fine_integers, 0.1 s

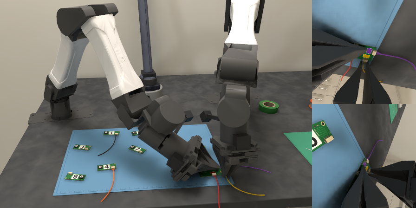R 431 71 11, 40 74 -55, 24 49 84, 0. L 465 82 15, 27 -2 -96, 7 100 0, 9. Camera 962 -201 461, -87 21 -44, 23 97 0
43085,7124,1093,6038,24998,13427,0,46494,8212,1493,1070,28609,-148,896

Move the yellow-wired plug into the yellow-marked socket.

43102,7112,1070,6040,25007,13425,0,47290,7787,2048,1048,28307,-355,1982
